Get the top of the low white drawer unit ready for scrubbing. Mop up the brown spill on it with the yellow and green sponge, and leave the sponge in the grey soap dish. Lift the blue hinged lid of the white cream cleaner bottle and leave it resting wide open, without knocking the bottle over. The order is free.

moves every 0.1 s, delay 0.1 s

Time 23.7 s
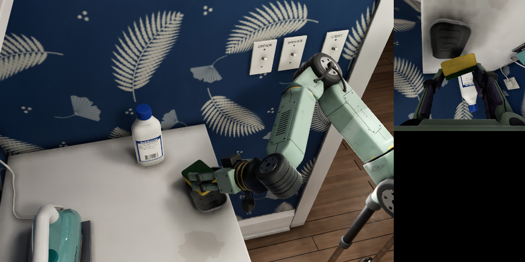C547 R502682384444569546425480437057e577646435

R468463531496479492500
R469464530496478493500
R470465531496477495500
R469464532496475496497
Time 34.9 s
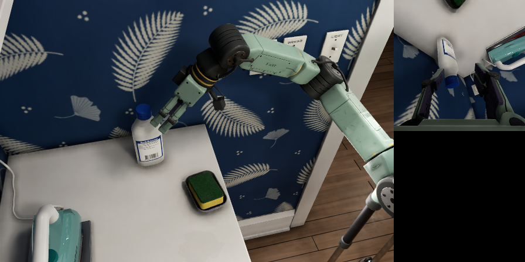C547 R478653410442581495475476406065e583654443

R476475527499477506500
R483482520500483505500
R490490511501490503500
R495495505501495502500
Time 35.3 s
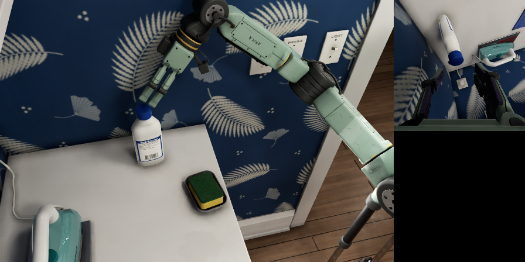C547 R469644420441577476506474404065e576654438

hold
hold
hold
R499504500500500500497
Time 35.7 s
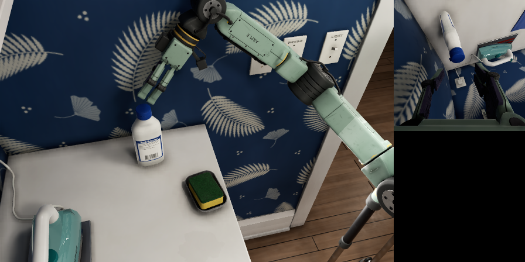C547 R468643421441576474509474404065e575653437

R497507499
R495513498
R494517497500499500500
R494518498
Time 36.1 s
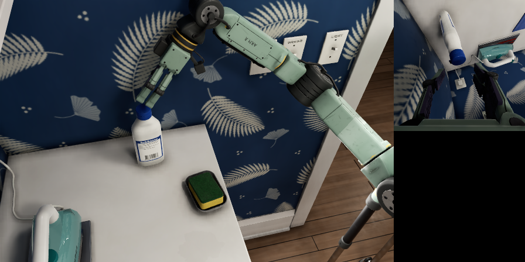C547 R467647420441576474509474404062e575655437

R495515499500499500500
R497512499
R499511499
R499510499
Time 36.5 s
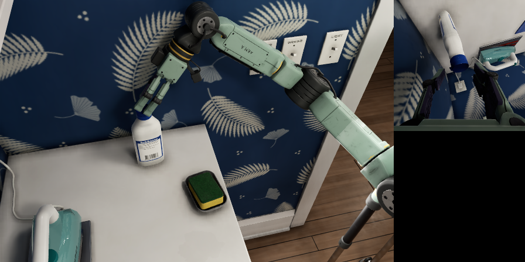C547 R465653420441576473510474404062e574659438

R499508499
R499504499
hold
hold
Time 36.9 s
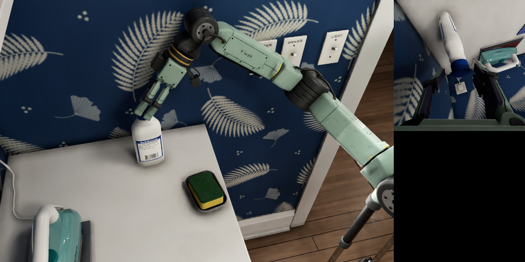C547 R465656419441576473510474404062e575661440

R500500500500499500471
hold
hold
hold
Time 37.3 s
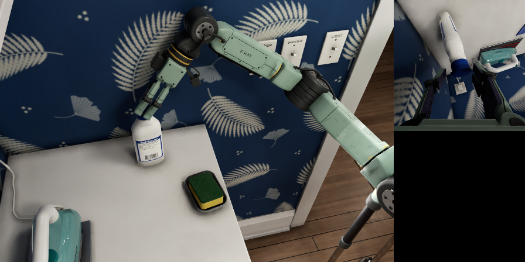C547 R465656419441576473511474404054e574661439

hold
hold
hold
hold
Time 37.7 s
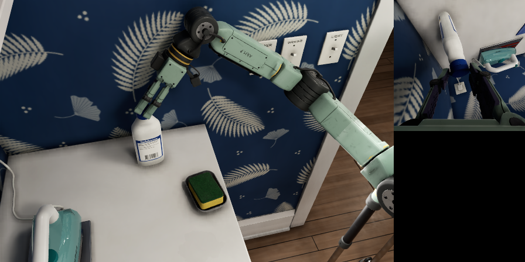C547 R465656419441576473511474404043e574661439

hold
hold
R500500500503500501500
R500500499506500502500
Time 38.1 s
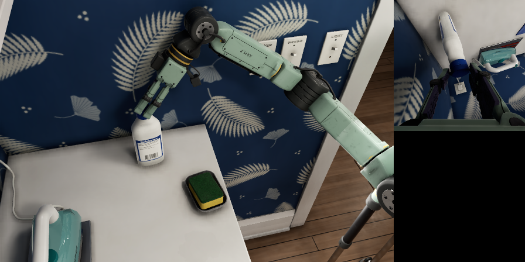C547 R465656419441576473511474404043e574661439

R500499499510500503500
R501499499513500504500
R501498498515500505500
R501498498516500505500
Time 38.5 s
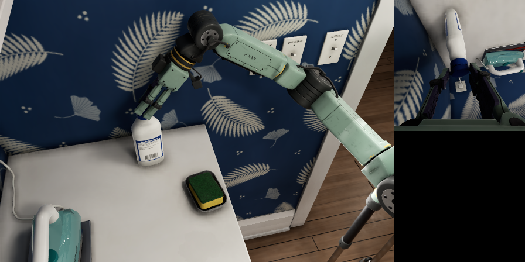C547 R465655418437576484512489401043e576660440

R501498497517500505500
R501498497516500505500e506495502
R501499497516500505500
R501499496516500505500
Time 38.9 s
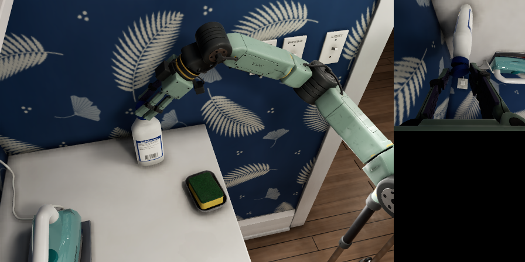C547 R466654417431573502512514402043e580657442

R501499496516500505500
R501499496517500505500
R501499496517500505500
R501500496515500505527
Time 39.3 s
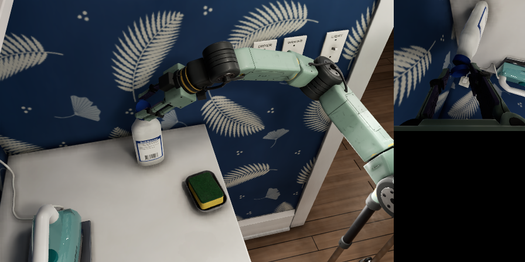C547 R466653415426564519509538408043e582654442

R501500498509500503500
hold
hold
hold
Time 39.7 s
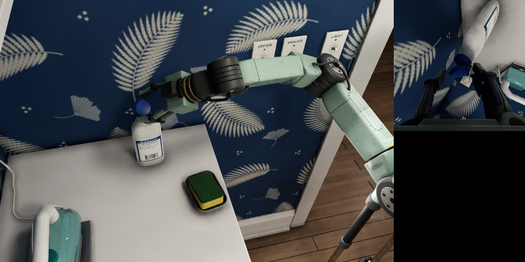C547 R466653415424559526507549413062e584652442

hold
hold
R500500500498500499500
R499500500496500498500
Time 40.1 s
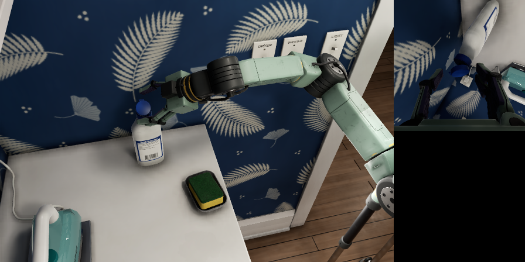C547 R466653415424559526508548413070e584652442

R499499499492500497500
R499498499489500495500
R499498499485500494500
R498498499483500493500
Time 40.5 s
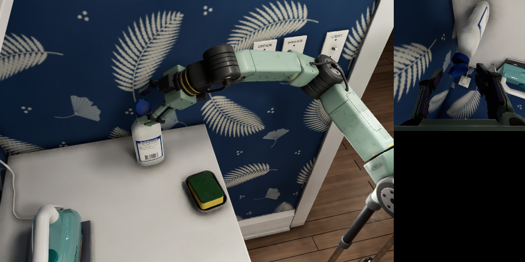C547 R466652415427566518510536407070e582652441

R498498499482500493500
R498498499482501493500e485506493
R498498498482501493500
R498499499482500493500
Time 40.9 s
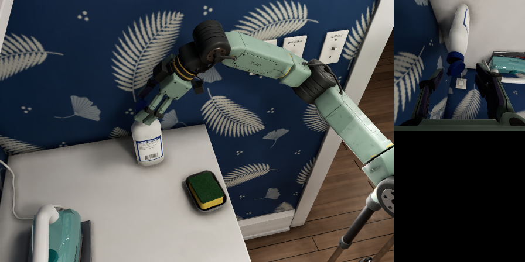C547 R465651414435576499512509401070e577654439

R498498499482500493500
R498497499483500493500
R498498498484501493500
R498498498486501494500
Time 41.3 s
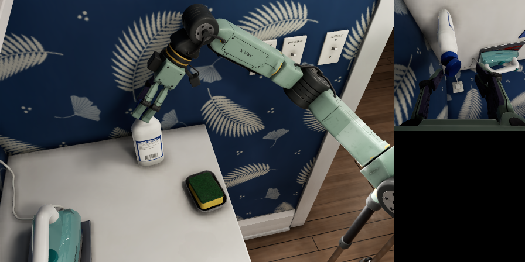C547 R464650413443579478511482402070e572655436

R499496498490500496500
R501494496494500498500
R502492494
R502491492
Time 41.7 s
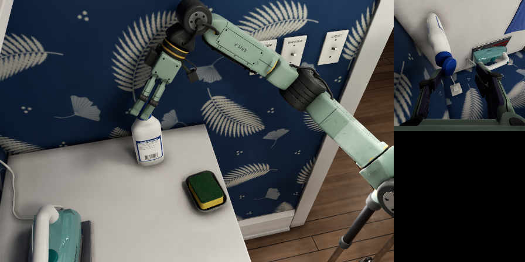C547 R464649412447579468509468406070e569655433

R503491492
R503492491
R504494490
R504495488
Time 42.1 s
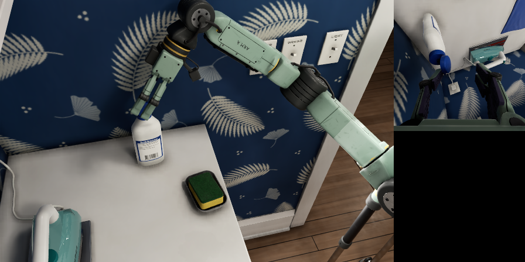C547 R465645408447579468509468406070e569653431

R504497488
R504498488
R504500489
R504502488
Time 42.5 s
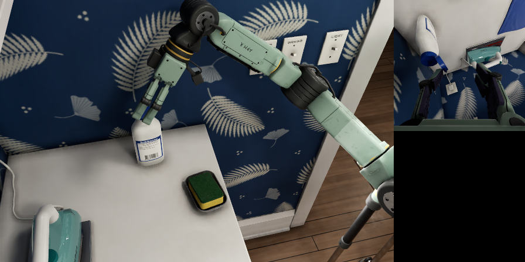C547 R467644403447579469509469406070e569652432

R504504488
R503505489
R503506491
R502505493
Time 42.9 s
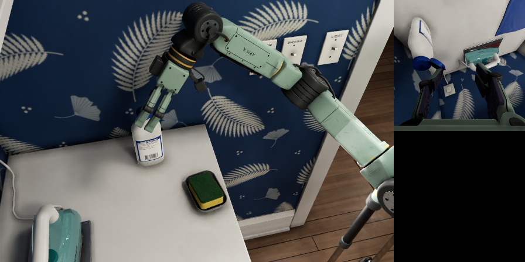C547 R469646399447579469509469406070e570654433

hold
hold
R500500500
hold
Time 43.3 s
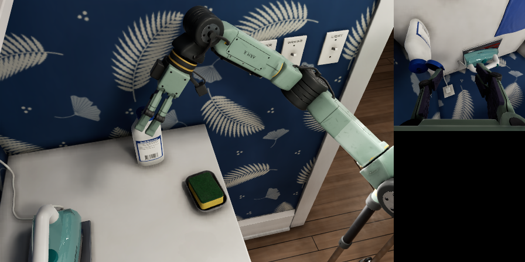C547 R469647397447579468509468406070e570655433

hold
R500496502
R500490503500500500530
R501480505
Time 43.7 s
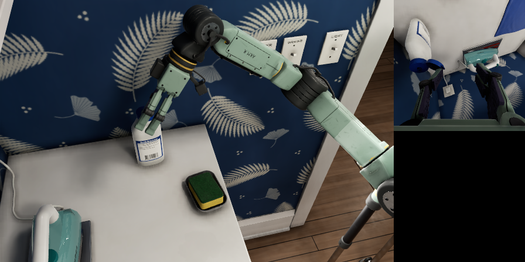C547 R469645398447579468509468406070e570654433

R503473507
R508468509
R512466509
R513467508
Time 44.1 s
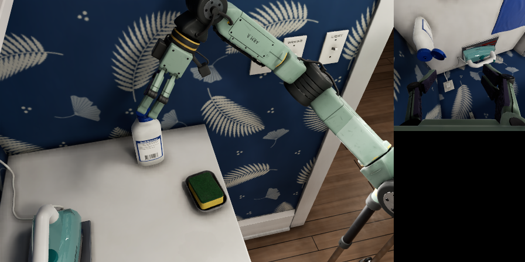C547 R471634401447579468510468406099e570647429

R513469507
R510477506
R505486504
R502494501
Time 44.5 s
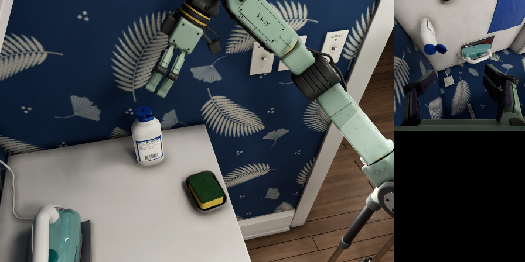C547 R476622404447579468509468406100e572639426

hold
R500500500
hold
hold
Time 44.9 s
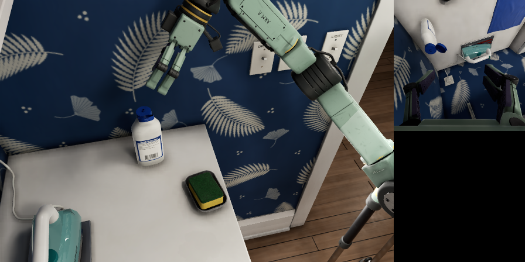C547 R476621404447579468509468406100e572638425

hold
hold
hold
hold
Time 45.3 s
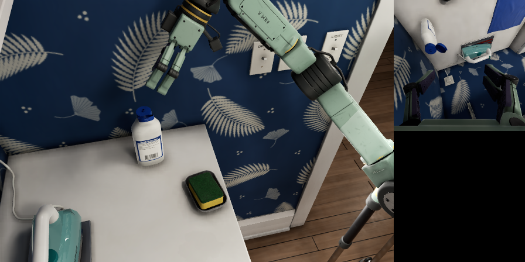C547 R476621404447579468509468406100e572638425

hold
hold
hold
hold
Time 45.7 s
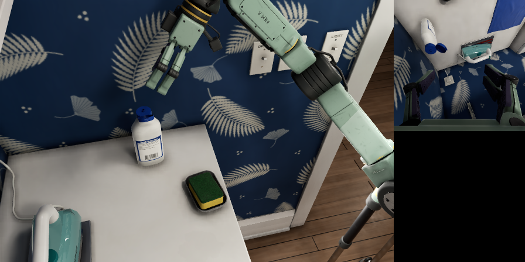C547 R476621404447579468509468406100e572638425

hold
hold
hold
hold
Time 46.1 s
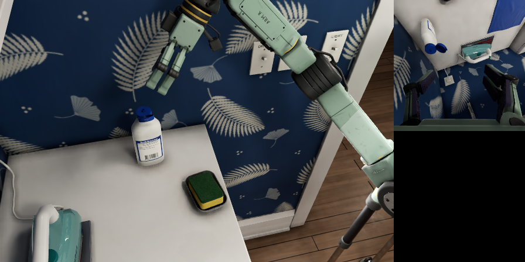C547 R476621404447579468509468406100e572638425

hold
hold
hold
hold
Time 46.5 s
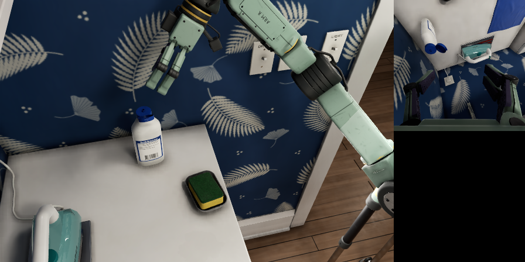C547 R476621404447579468509468406100e572638425

done
